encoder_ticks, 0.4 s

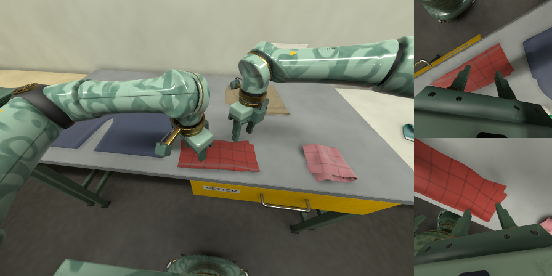R joints 118 21 -106 93 -102 97 -4, 507 -79 942, -6 -1 -100, 67 -75 -3, 55. L joints 97 27 -81 120 123 -121 91, 429 69 936, 14 0 -99, 67 74 9, 55. Torso joints 246. Base. Head 6 49. Camera 184 7 1277, 66 7 -75, 10 -100 0
3385,2292,839,3102,884,3156,2001,55,3154,2353,1122,3414,3446,673,3083,55,246,0,0,2048,2112,2601

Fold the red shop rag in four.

3359,2221,843,2973,894,3177,2086,62,3175,2308,1086,3382,3413,712,3247,62,246,0,0,2048,2112,2601
